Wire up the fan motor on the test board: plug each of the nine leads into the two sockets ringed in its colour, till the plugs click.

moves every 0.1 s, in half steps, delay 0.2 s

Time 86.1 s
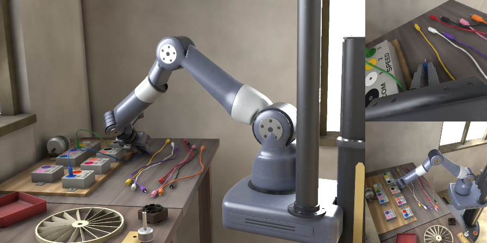C512 R457614666536562570589500455011e491521596

R502490499
R502480499499502503500
R501464497496506509500
R498450496492510515500
R494440494491514521500
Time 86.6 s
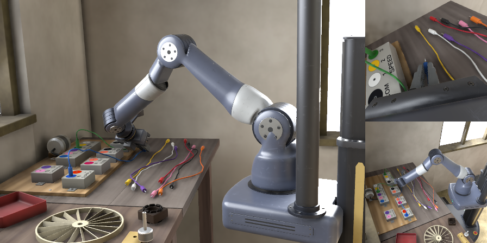C512 R457612666536563569589501454011e492520596

R491436491488516525500
R487436489488518527500
R483436489486520528500
R478440485486520528500
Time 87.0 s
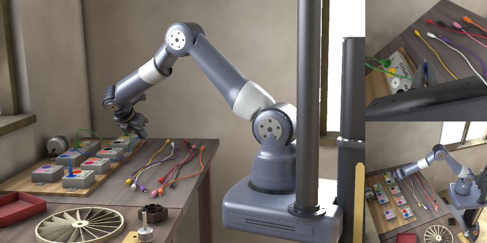C512 R455598664531574560582511444011e499511594

R472442481486518528500
R464452476488518527500
R458460473488518527500
R452468469486518528500
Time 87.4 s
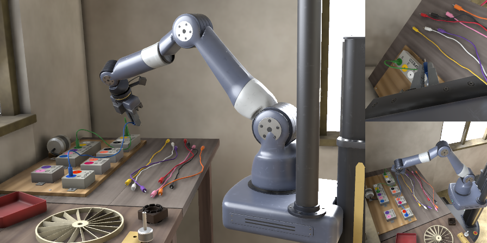C512 R449586661522585548569521431011e504505593

R448472467486518528500
R447478465488518527500
R445482466488520529500
R444486464487520530500
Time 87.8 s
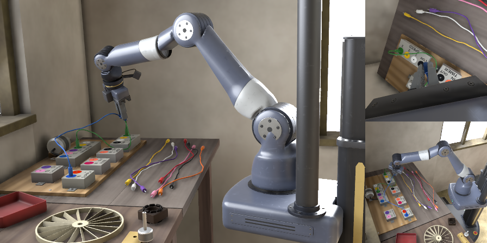C512 R438579654509593536554526420011e504505592

R442488465486518528500
R442492465486518528500
R444494464488518527500
R443496463488518529500
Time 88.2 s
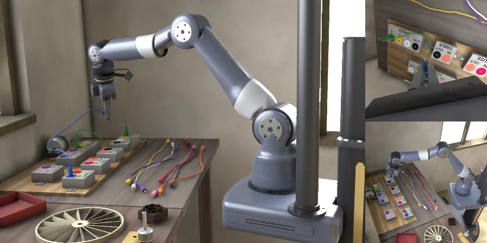C512 R425576646494596526536527410011e503506591

R441498464487518530500
R441500464487518530500
R444502464486518528500
R443508463486518528500
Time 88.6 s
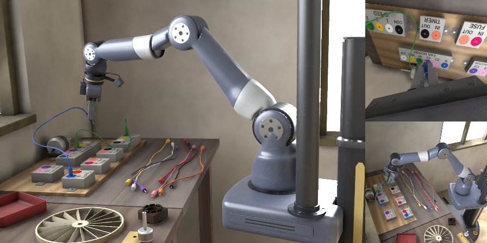C512 R410576637474595518515522404011e501507589

R445516466488518529500
R452528469488518529500
R461538474486518528500
R471550480486518528500
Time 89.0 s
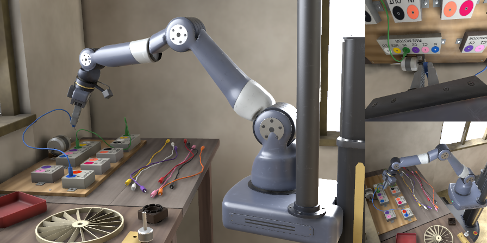C512 R399579630459590514499515401011e499508588

R479556486488518527500
R489552492491514521500
R495544496494508515500
R499530498498504508500
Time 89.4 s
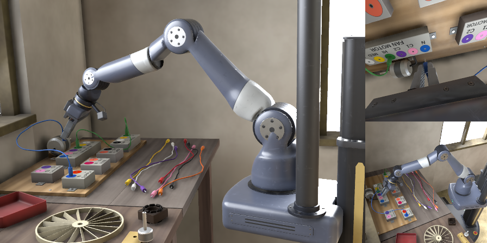C512 R392592626442581512482502402011e497509588

R502516499
R501508497
hold
hold
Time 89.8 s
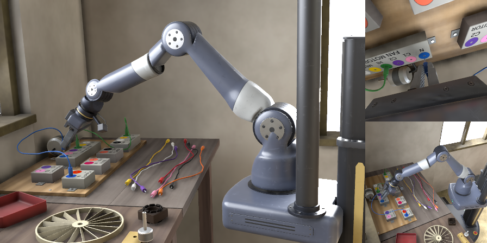C512 R392596626440579512481500402011e496510588

R503496501
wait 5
R501500502
R501504502
R501508502499500498500
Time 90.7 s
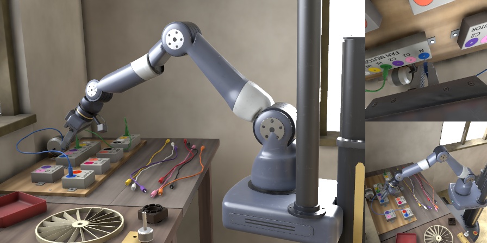C512 R392596625440579512481500402011e496511588

R501512502
R500518500
R502522499
R504530498499500498500
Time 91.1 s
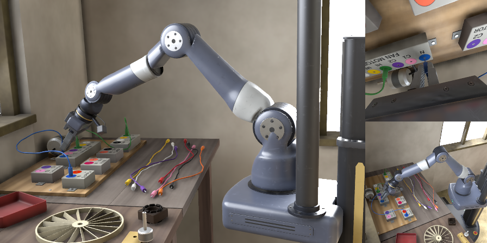C512 R392599626440579512481500402011e495512589

R503536501497500495500
R503526501
R503528501499500494500
hold
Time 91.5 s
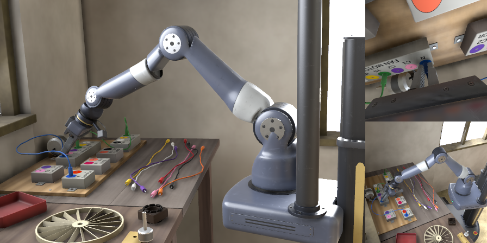C512 R392602626440579511481500402011e494514589

hold
R503516501498500496500
R503504501499500498500
R503498501500500500500
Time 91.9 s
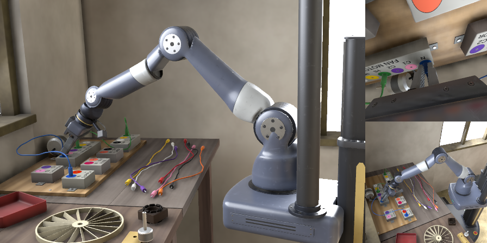C512 R392602626440580512481500402011e494514589

R503494501
hold
R503498501
hold
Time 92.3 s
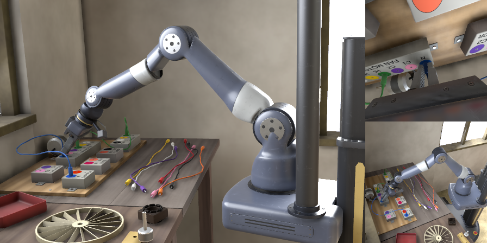C512 R392602626440580511481500402011e494514589

hold
R503498501500500500513
hold
hold
hold
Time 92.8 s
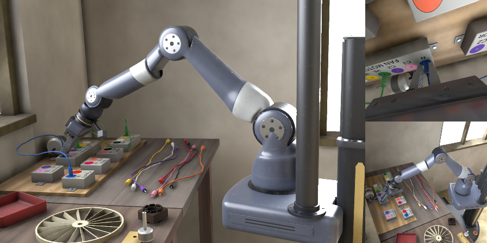C512 R392602626440580511481500402020e494514589

R504494498
R510486497
R523472497501498497500
R534458495505494493500
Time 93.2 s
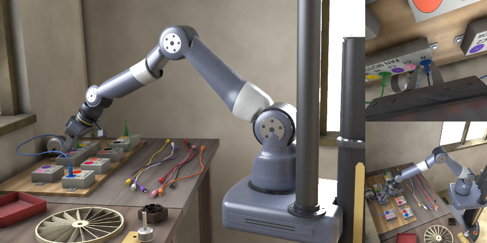C512 R392601626440580511481500402024e494513589

R540448494510488490500
R544446492514482483500
R546448498518478479500
R550454505519476476500
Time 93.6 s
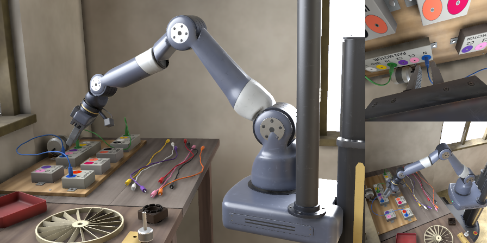C512 R399592624445582512488506401024e500507587

R556462511519476476500
R558472519519476476500
R561480524519476476500
R561488528520478478500
